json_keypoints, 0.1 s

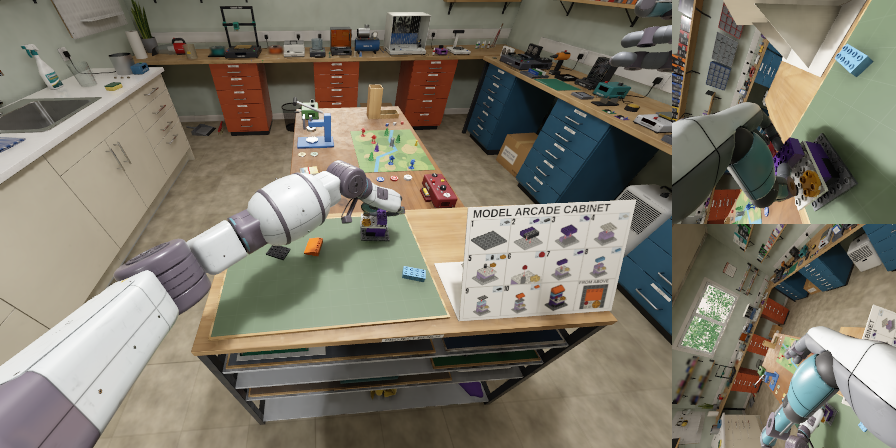R 519 -417 617, 72 69 -12, 61 -70 -38, 119, tips 21 -14 152, 30 130 154, 6 130 155. L 798 -206 84, 50 -9 -86, 10 99 -5, 13, tips 24 -34 133, 26 -80 135, 9 -55 79. Camera 141 -6 669, 72 -5 -69, -7 -100 0
{"right": {"points": [433.2, -499.8, 631.4, 476.9, -368.7, 643.6, 561.3, -465.7, 590.8], "thumb": [21.3, -13.6, 151.9], "index": [30.0, 129.6, 153.6], "middle": [5.7, 130.2, 154.5]}, "left": {"points": [737.9, -195.2, 187.8, 799.5, -189.5, 83.6, 796.2, -222.6, 85.2], "thumb": [24.4, -34.1, 133.4], "index": [26.3, -80.0, 135.5], "middle": [8.9, -55.4, 79.3]}}

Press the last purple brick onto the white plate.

{"right": {"points": [433.3, -499.7, 631.3, 477.0, -368.7, 643.5, 561.5, -465.6, 590.7]}, "left": {"points": [738.6, -194.7, 184.2, 798.7, -195.0, 79.8, 796.9, -214.9, 80.8], "thumb": [26.2, -52.6, 124.8], "index": [29.8, -60.1, 125.4], "middle": [9.0, -55.4, 79.2]}}
